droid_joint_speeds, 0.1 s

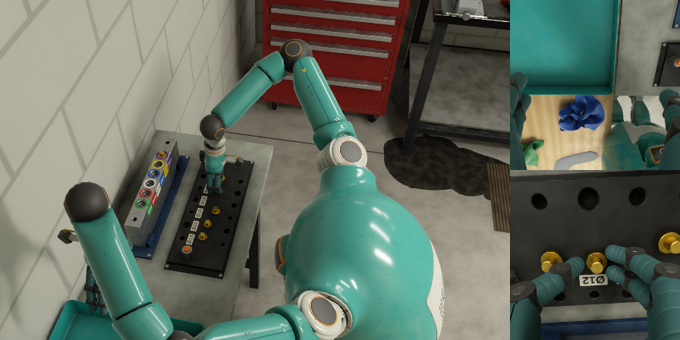R joints 132 83 -120 120 104 -63 -40, 425 -269 30, -1 3 -100, -6 100 3, 21, tips 0 -19 145, 12 18 147, -12 18 147. L joints 138 74 -78 84 -62 115 -44, 469 257 335, 0 0 -100, 0 -100 0, 126, tips 0 75 145, 12 -74 147, -12 -74 147. Torso joints 427. Base. Camera 42 757 1305, 17 -65 -74, -97 -24 -1

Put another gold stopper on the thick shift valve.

[-0.01, -0.01, 0.00, 0.00, -0.01, 0.02, 0.01, 0.84, 0.000, 0.000, 0.000, 0.000, 0.000, 0.000, 0.000, 0.000, 0.000, 0.00, 0.00, 0.00, 0.00, 0.00, 0.00, 0.00, 0.00, 0.000, 0.000, 0.000, 0.000, 0.000, 0.000, 0.000, 0.000, 0.000, 0.000, 0.000, 0.000, 0.00]
